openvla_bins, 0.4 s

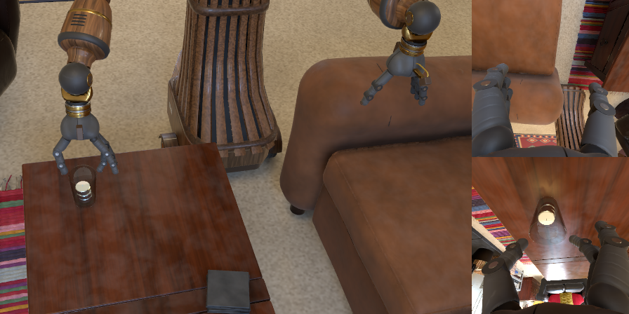R -384 25 1526, -3 90 44, 97 -7 22, 69, tips 0 -47 145, 23 77 145, 0 39 148, -23 77 145. L 395 -151 1529, -11 70 71, -96 12 -26, 126, tips 0 76 145, 23 -74 147, 0 -74 147, -23 -74 147. Camera 1267, 11 -70 -71

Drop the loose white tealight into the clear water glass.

131 114 118 128 128 128 202 128 121 128 128 145 117 128 142 127 128 145 117 128 128 128 128 128 128 255 128 128 128 128 128 128 128 128 128 128 128 128
